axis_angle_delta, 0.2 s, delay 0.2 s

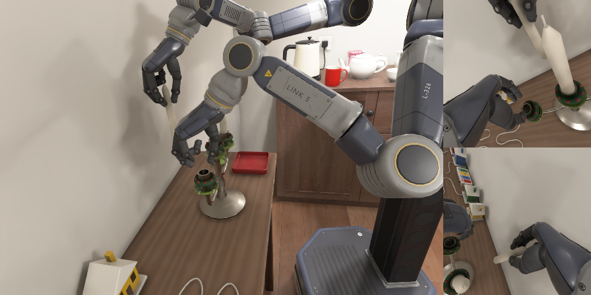R 630 122 1104, 0 0 -100, 89 46 0, 11, tips 15 32 125, 24 58 126, 7 59 126, -10 40 62, -21 40 56. L 553 242 999, 0 0 -100, -100 3 0, 29, tips 15 -25 124, 24 -69 125, 6 -68 125, -10 -40 66, -21 -39 60. Base. Camera 465 731 1288, 7 -88 -48, -99 -2 -11

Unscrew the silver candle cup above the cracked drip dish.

right position: 0.0 0.0 0.0; gripper: 0.0; thumb: 0.0 0.4 -0.1; index: 0.0 -0.2 -0.1; middle: 0.0 -0.2 -0.1; ring: 0.0 0.0 0.0; little: 0.0 0.0 0.0
left position: -0.2 -0.1 -1.9; rotation: -0.12 0.13 -0.98 0.5; thumb: 0.0 0.1 0.0; index: 0.0 0.0 0.0; middle: 0.0 0.0 0.0; ring: 0.0 0.0 0.0; little: 0.0 0.0 -0.1
base: 0.0 0.0 0.0
